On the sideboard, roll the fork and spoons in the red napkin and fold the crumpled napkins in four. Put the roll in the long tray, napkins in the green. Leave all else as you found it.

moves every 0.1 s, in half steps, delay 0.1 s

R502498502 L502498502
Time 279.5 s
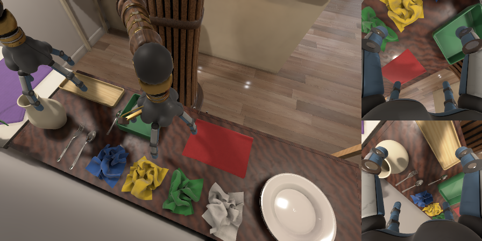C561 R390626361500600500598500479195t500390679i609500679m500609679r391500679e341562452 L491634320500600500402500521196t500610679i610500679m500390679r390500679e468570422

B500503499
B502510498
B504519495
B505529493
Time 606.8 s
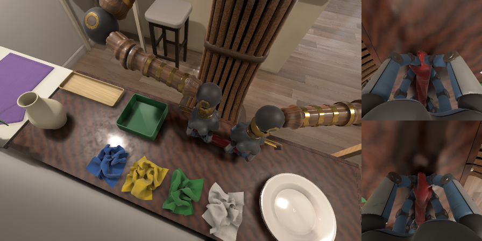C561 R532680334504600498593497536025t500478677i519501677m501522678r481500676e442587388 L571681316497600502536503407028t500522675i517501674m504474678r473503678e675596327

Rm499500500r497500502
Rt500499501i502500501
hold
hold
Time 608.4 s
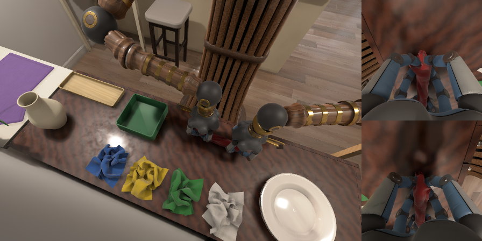C561 R531678334504600498593497536017t500481676i514501675m502518676r482499676e441586388 L571678316497600502536503407027t500521675i516500674m504475678r473503679e676595327

R497478503 L502476501
R497476503 L502474501t500497499
R497474503 L502472501
R495474503 L502472501i495500498m496516493
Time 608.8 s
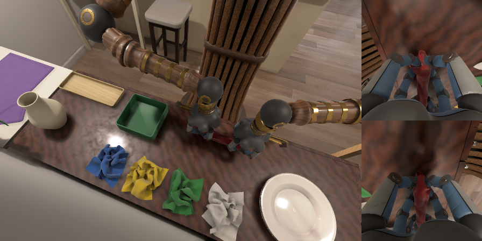C561 R531674334504600498593497536016t500482675i514501674m502518676r482500676e440585387 L571674316497600502536503407027t500520675i515500674m504474679r473504679e677593326

R495476503 L504474501r517496492
R495478503 L504478501
R497480503m498490495 L502480501
R497486503 L502486501t500497499m497517492
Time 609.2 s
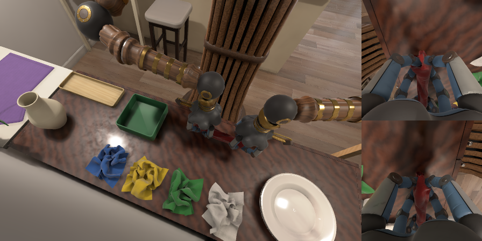C561 R531668334504600498593497536016t500483675i513501674m502518676r482500676e439582387 L572668316496600502536503407027t500520675i514500673m503474679r473503679e678591325

R497492503 L502492501
Li496500498
L502496500
hold
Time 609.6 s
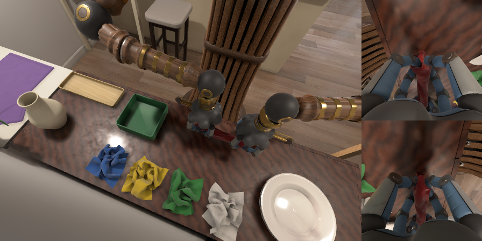C561 R531666334504600498593497536016t500483675i513501674m502518676r482500676e439582386 L572667317496600502536503407026t500520676i514500673m504474679r473504679e678591325

hold
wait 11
R493494504 L499494502
R489490507 L495490503
R483482508 L489482507
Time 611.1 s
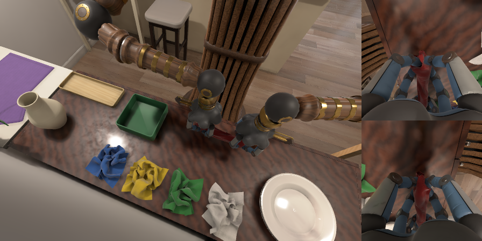C561 R531666334504600498593497536016t500483675i513501674m502518676r482500676e438581387 L571666317496600502536503407026t500520676i514500673m504474679r473504679e678590324

R478474511 L483472508
R472468513 L478466509
R467466516 L473464515
R463470519 L469468517
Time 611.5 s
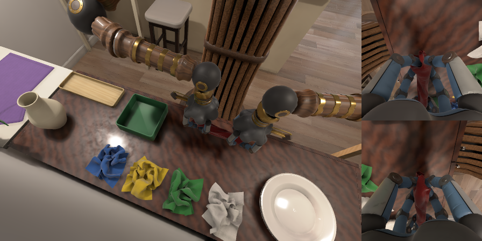C561 R526660336504600498593497536016t500483675i513501674m502518676r482500676e435579389 L567660318496600502536503407026t500520676i514500673m504474679r473504679e674590322

R457476520 L463476519
R456482523 L461482519
R455488525 L460488522
R455492525 L460490524
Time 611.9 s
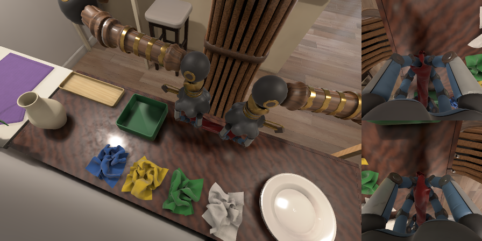C561 R518655340504600498593497536016t500483675i513501674m502518676r482500676e428575396 L558655323497600502536503407026t500520676i514500673m504474679r474504679e666591318

R455492525 L460490524
R455492525e471476535 L460492522
R455492525 L460492522
R460492522 L466492520
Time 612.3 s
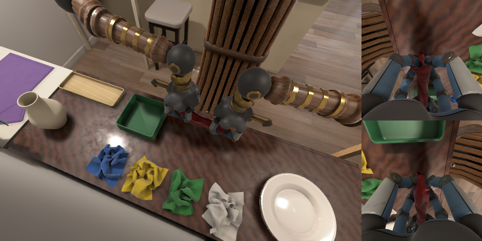C561 R509654344504600498593497536016t500483675i513501674m502518676r482500676e422571404 L550654327497600502536503407026t500520676i514500673m504474679r474504679e656593316

R466494520 L471492517
R475496514 L480494511
R486496509 L491496506
R493496506 L499498502
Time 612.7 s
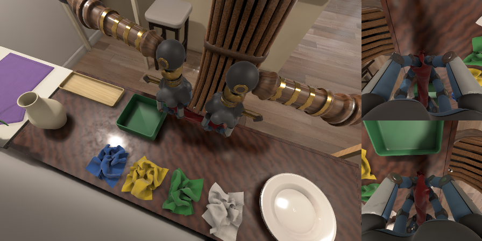C561 R502653348504600498593497536016t500483675i513501674m502518676r482500676e417568412 L543653331497600502536503407026t500520676i514500673m504474679r474504679e648594314

R497498503
hold
hold
hold
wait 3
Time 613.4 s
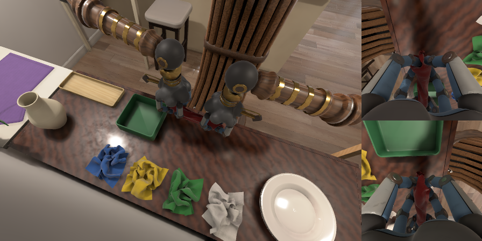C561 R501653348504600498593497536016t500483675i513501674m502518676r482500676e417567412 L542653331497600502536503407026t500519676i514500673m504474679r474504679e647594314

B500499500
B500494500
B500485500
B500475500
B500466500
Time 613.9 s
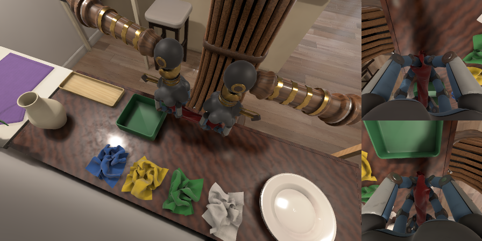C561 R500652349504600498593497536016t500483675i513501674m502518676r482500676e414567413 L540653332496600502536504407026t500519676i514500673m504474679r474504679e644594315

B500458500
B500452500
B500447501
B500443501
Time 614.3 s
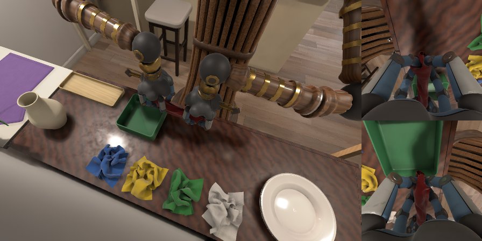C561 R482653356504600498593497536016t500483675i513501674m502518676r482500676e397567420 L523653339496600502536503407026t500519676i514500673m504474679r474504679e627594322

B500441500
B500440500
B500440500
B500442500
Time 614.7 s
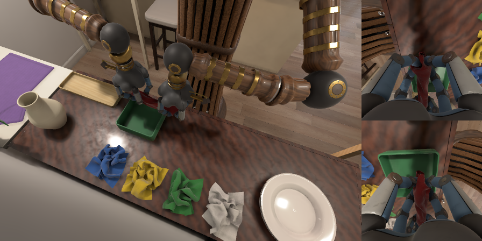C561 R458653366504600498593497537016t500483675i513501674m502518676r482500676e373567429 L498653348496600502536503407026t500519676i514500673m504474679r474504679e603594332

B500445500
B500450500
B500456500
B500464500
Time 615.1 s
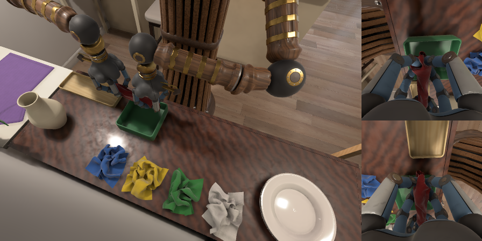C561 R434653375504600498593497537016t500483675i513501674m502518676r482500676e350567438 L475653358497600502536503407026t500519676i514500673m504474679r474504679e580594341

B500472500
B500481500
B500490500
hold
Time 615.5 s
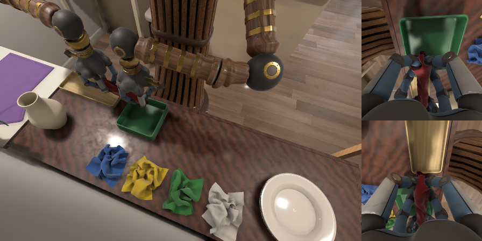C561 R422653380504600498593497537016t500483675i513501674m502518676r482500676e338567443 L463653362497600502536503407026t500519676i514500673m504474679r474504679e568594346

hold
hold
hold
hold
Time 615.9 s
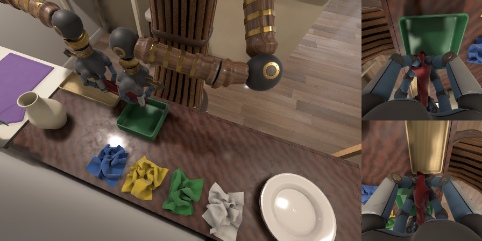C561 R422653379504600498593497537016t500483675i513501674m502518676r482500676e337567443 L463653362496600502536503407026t500519676i514500673m504474679r474504679e568594346

R500498502500500500500 L500498502
hold
Lt500497498r517496492
hold
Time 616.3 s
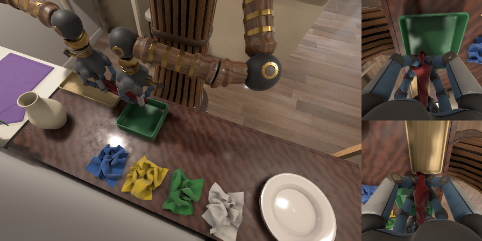C561 R422653380504600498593497537016t500482675i513501674m502518676r482500676e337567443 L462653363497600502536503407026t500520676i514500673m504474679r474504679e567594346

hold
R495500505 L499498502
R489500507 L491498506t500497499
R478498511 L482500510
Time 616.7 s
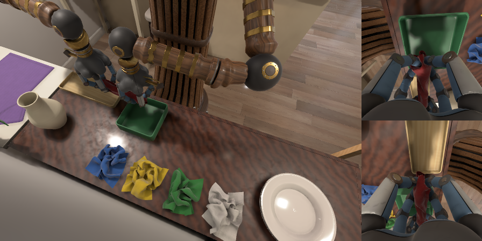C561 R422653380504600498593497537016t500482675i513501674m502518676r482500676e337567444 L462653363497600502536503407026t500519675i514500673m504474679r474504679e567594346

R467498516 L470498513
R457500518 L459498518i496500498
R450500522 L454498521m496517492
R448498522 L452498521
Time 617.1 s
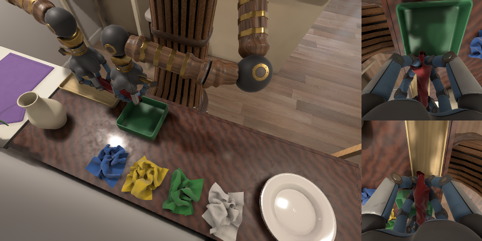C561 R415653382504600498593497537016t500482675i513501674m502518676r482500676e334565450 L455653365497600502536503407026t500519676i514500673m505474679r474504679e559595345

R448498522 L452498521
R450498522 L454498521
R448498522 L451498520
R448498524 L452498521
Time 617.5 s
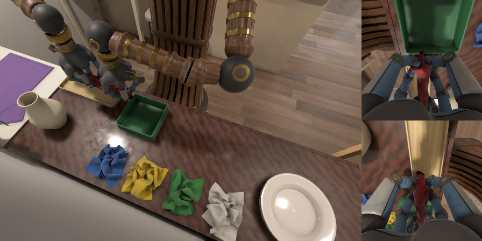C561 R404653387504600498593497537016t500482675i513501674m502518676r482500676e330561462 L444653370497600502536503407026t500519676i514500673m504474679r474504679e547595345

R450500524 L454498521
R450498522 L454498521
R448498522 L452498521
R448498522 L452498521
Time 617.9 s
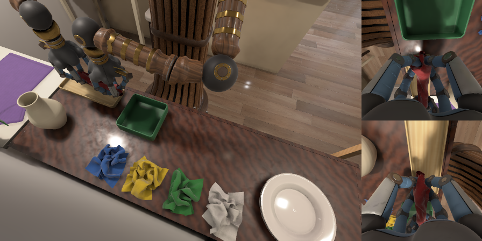C561 R392653391504600498593497537016t500482675i513501674m502518676r482500676e328557473 L433653374497600502536503407026t500519676i514500673m505474679r474504679e535595346

R448498522 L451498520
R450500522 L453500519
R450504522 L454504521e450490507
R452514521 L457512518
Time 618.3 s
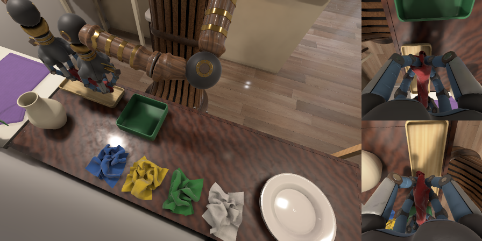C561 R381653396505600498593497537016t500482675i513501674m502518676r482500676e327552483 L421653379497600502536503407026t500519676i514500673m505474679r474504679e523595348

R457524518 L461522517
R464528514 L469528515
R472528513 L476528512
R480522511 L485522508
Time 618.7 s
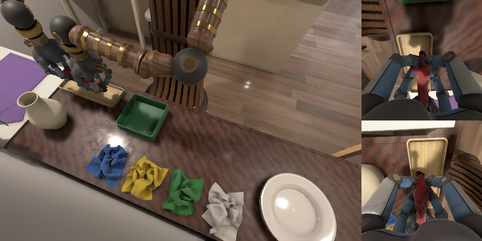C561 R372658399505600498593496537016t500482675i513501674m502518676r482500676e327552489 L412658383497600502536503407026t500519676i514500673m505474679r474504679e514594351

R489512507 L493514506
R495504503
L502500501
hold
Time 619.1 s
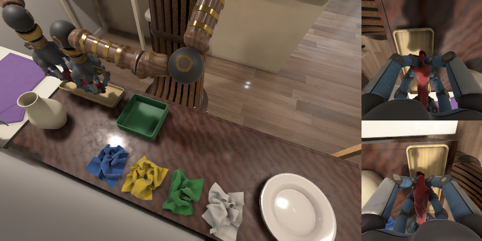C561 R369661401505600498593496537016t500482675i513501674m502518676r482500676e327553491 L409662384497600502536503407026t500519676i514500673m505474679r474504679e511595353

hold
R499502502497500503500 L502500501499500502500
R501506504495500503500 L502504501495500503500
R501514504489500505500 L505512503489500505500
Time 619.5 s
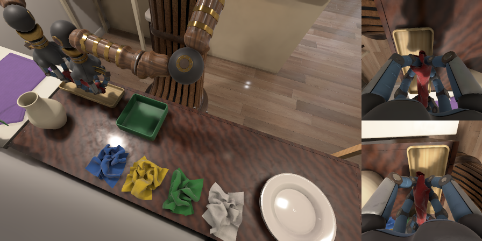C561 R369662401503600496593498537016t500482675i513501674m502518676r482500676e327553492 L409662384496600501536502407026t500519676i514500673m505474679r474504679e512595353

R501520506483500506500 L505518505483500508500
R501526506479500509500 L506522507479500509500
R501530506478502509500 L506526507476500510500
R501530506476502510500 L506530507474500510500
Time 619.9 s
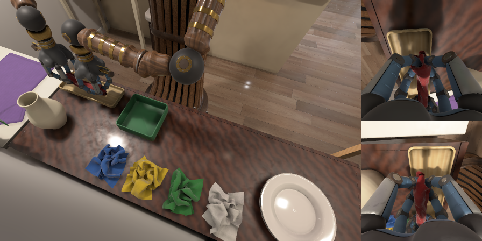C561 R369666401500599486593506537016t500482675i513501674m502518676r482500676e330558500 L409666384492599490536494407026t500519676i513500673m505474679r474504679e512597354

R502530508476500512500 L506528509476500512500m495517492
R504524507480498511500 L506522509482498510500
R504518507485498508500 L506516507487498507500
R504516507489498505500 L506514507489498507500
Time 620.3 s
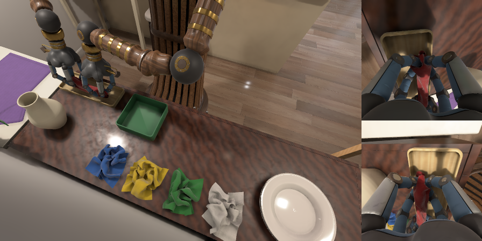C561 R369673401492595468592519535016t500482675i513501674m502518676r482500676e336567512 L409672385485595472538480410025t500519676i513500673m505475679r474504679e512599356

R502514508491498506500 L506514509491496506500
R502514510491496506500 L506512509491496506500e497506505
R504514509491496504500 L508512508491496506500e497504505
R504510509 L508510508
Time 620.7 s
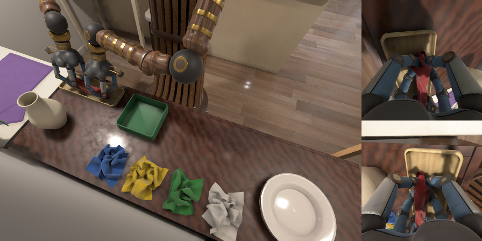C561 R369677403490592461590525536015t500482675i513501674m502518676r482500676e340571518 L410676386482592465540475412025t500519676i513501673m505475679r474504679e512601358

R504506507 L506506509
R504506507 L505506505
R501506506 L505504505
R501504504
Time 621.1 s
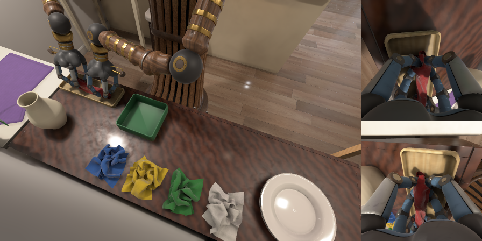C561 R370679404490591460590526536015t500483675i513501674m502517676r483499676e342573521 L410678388482592464541474413025t500519676i513501673m505475679r474504679e512602359

R501502504 L505500503i496499499
R501500504
Lm495517492
Lt500496498
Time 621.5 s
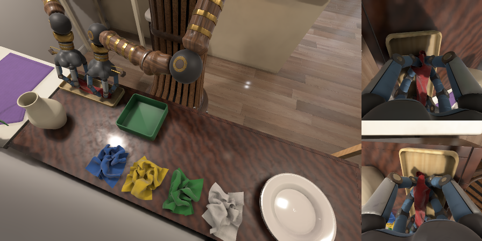C561 R370679404490591460590526536015t500482675i513501674m502517676r483499676e342573521 L411678388482592464541474413025t500519676i513501673m505475679r474504679e512602359

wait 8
R500498500
R498496500 L504498499
R498496500t500503499i497499498m498493496r508501496 L504496499t500497499i498499499m496516493r516496493
R500494498t500499501i502499501m498498499r502501499 L501496498t500500501i503499502m496510496r510496496
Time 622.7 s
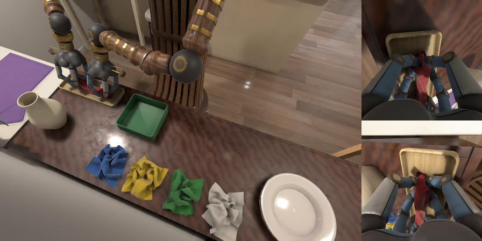C561 R370679404490591460590526536015t500483675i513501674m502517676r483499676e342573521 L411678388482592464541474413025t500519676i513500673m505475679r474504679e512602359

R499492496t500493503i511499504m498506502r494501502 L501496498t500506502i512500504m495501498r502496498
R499492496t500491503i513499505m498509503r491501503 L503494497t500508503i514500505m495498499r499496499
R500492498t500490502i514499504m498511502r489500502 Lt500510502i516500504m494496499r497496499
R501492498t500495501i508500502m499509502 L502496500i509500502r497497499
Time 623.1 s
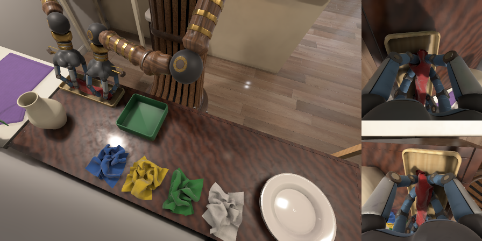C561 R369678403490591460590526536030t500475678i523500678m501524678r476500678e341572520 L411677387482592464541474413035t500526678i524500678m503472680r472502679e512602358

R501494498t500496500i506500500m499507500r495500500 L500496500t500505500i506500501m496496499r496497499
R501494498t500497500i503500500m500503500r497500500 L500494500m497497499
R501494498502500500500t500495500i504500500m500504500r496500500 L501494498t500504500i504500500m497495499r495498499
R501494498504500499500t500497500m500502500 L501496498502500500500m498496499
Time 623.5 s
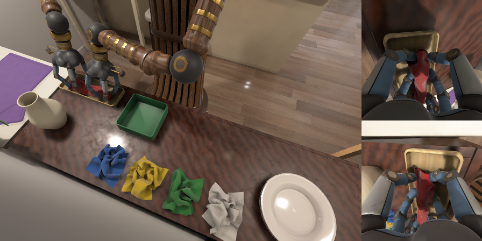C561 R369677403490591460590526536042t500470679i530500679m500532679r470500678e341572519 L410676387482592464541474413045t500532679i531500679m499467679r467499679e512602358

R501494498506500499500t500496500i505500500m500503500r496500500 L501496498506500499500t500504500i505500500m500495499r495500500
R502494500506500499500 L501496498508500498500i503500500m502498500r498501501
R502494500506500499500t500496500i505500500m500504500r495500500 L500496498507500496500t500504500i505500500m502497501r497502501
R502496500506500499500t500497500 L500494498507500496500
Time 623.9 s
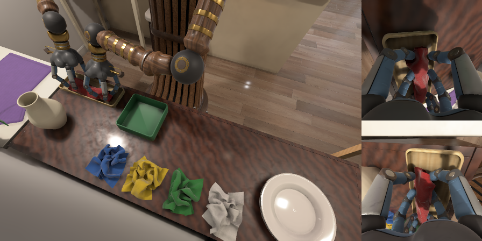C561 R369676402491593464590523537051t500465679i535500679m500535679r465500678e338570516 L410676386483593468541477412055t500536679i536500679m499462678r463499679e513601358

R502496500505500497500t500495500i505500500m500504500r495500500 L502494500508500498500t500505500i505500500m501496501r496501500
R502494500505500497500i503500500 L502496500508500498500
R502494500506500499500t500496500i504500500m500504500r496500500 L502494500506500499500t500505500i505500500m500495500r495500500
R500496500506500499500i503500500 L502492500m500497500
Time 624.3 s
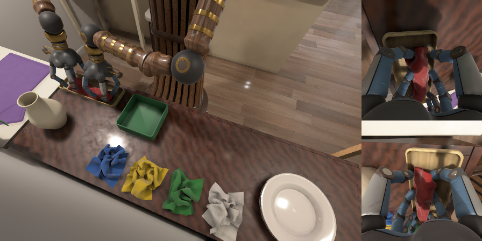C561 R369675402493595468590520538060t500460679i540500679m500540679r460500678e336567512 L410675386485595474541482411064t500542679i541500679m500459679r459500679e513601357

R502494501t500496500i505500500m500505500r495500500 L502492501t500504500i505500500m500495500r495500500
R502492501502500500500 L502490501t500503500m500497500
R503490503t500495500i505500500m500505500r495500500 L503490503t500504500i505500500m500495500r495500500
R503490503t500497500i503500500 L505490503t500503500i503500500
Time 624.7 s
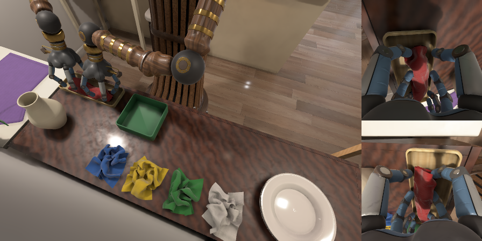C561 R369674402493595471591518538069t500456679i545500679m500545679r455500679e335565510 L410673386485595474541482410073t500546679i546500679m500454679r454500679e513601357

R503490503t500496500i504500500m500504500r496500500 L505490503t500505500i504500500m500495500r495500500
R505488503t500497500 L503490503i503500500
R502488501t500496500i505500500m500504500r496500500 L507486503501500498500t500503500i503500500m500497500r497500500
R502490501t500497500 L512478499505500497500i502500500
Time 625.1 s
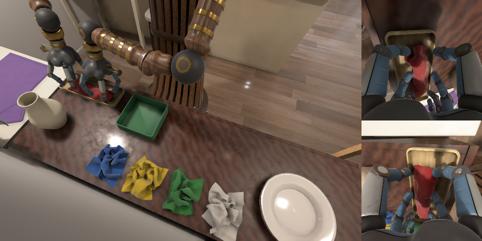C561 R369672403493595471591518538078t500451679i549500679m500549679r451500679e334564510 L410671387485596474541482410083t500551679i551500679m500449679r449500679e513600356

R503484503502500500500t500497500i503500500m500503500r497500500 L518468496508500498500
R503474503506500499500r498500500e492484492 L525460494509500496500
R505464503509500496500i501500500e485470481 L531456493511500495500t500499500i499500500m500501500r501500500
R505454503513500495500e478456468 L531454491513500495500
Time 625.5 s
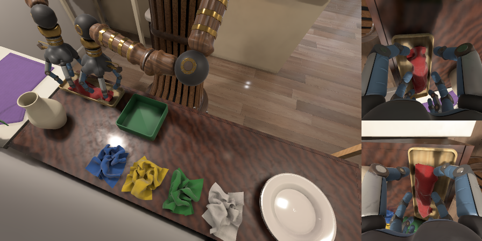C561 R369669403494596473591517539084t500448679i552500679m500552679r448500679e333562510 L414665386487597479540486409085t500552679i552500679m500448679r448500679e516599354

R503448503517500494500 L531452491513500495500i497500499m500503499r503500499
R503446503517500494500 L531452491513500493500t500495499i492500498m500508498r508500498
R503450503515500494500 L529456493511500495500t500499499i497500499m500503499r502500499
R503458503513500495500 L526462496509500496500t500495499i494500499m500506499r506500499
